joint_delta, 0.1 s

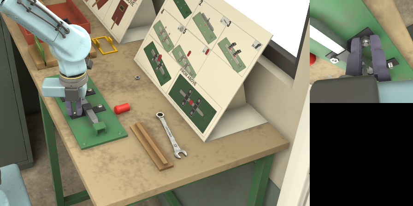R joints -73 13 -47 132 3 46 120, 350 176 946, 1 0 -100, -90 44 -1, 12. Torso joints 460. Camera 111 -741 1667, 36 72 -60, 90 -43 2

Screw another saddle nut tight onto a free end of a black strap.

R483503480502507501547488
